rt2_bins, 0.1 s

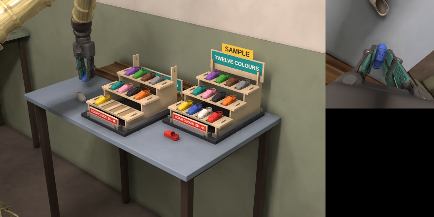R 687 58 61, 0 0 -100, -44 90 -1, 26. Base. Camera -282 -1617 793, 58 69 -43, 76 -65 -2

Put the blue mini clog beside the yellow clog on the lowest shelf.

0 123 113 137 128 127 122 203 128 128 128
